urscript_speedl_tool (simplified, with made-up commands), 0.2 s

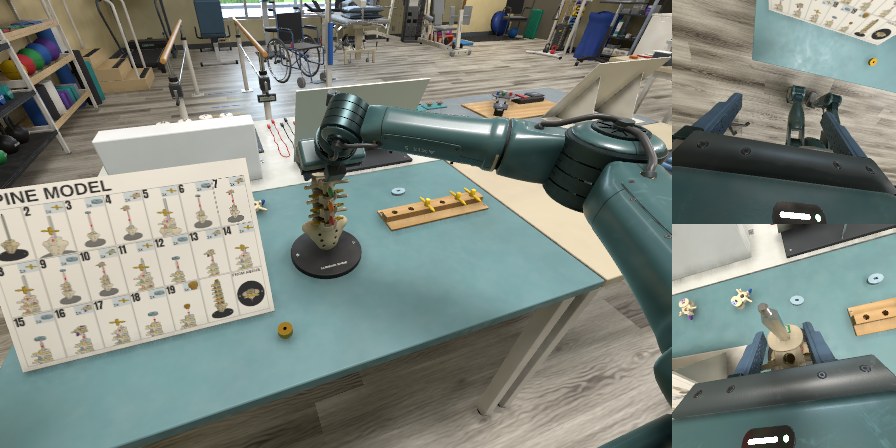R -30 312 573, -21 73 65, 95 -1 31, 52. L -387 144 136, 0 100 0, 95 0 31, 110. Base. Head -18 38. Camera 524, 0 62 79, 100 0 0

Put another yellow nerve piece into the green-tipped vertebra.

right: speedl(in_tool([-0.001, 0.001, -0.007, 0.00, 0.00, 0.00]), a=5)
right: rq_move(116)
left: speedl(in_tool([0.000, 0.000, 0.000, 0.00, 0.00, 0.00]), a=5)
left: rq_move(0)
set_base([0.000, 0.000, 0.00])
set_head([0.00, 0.00])
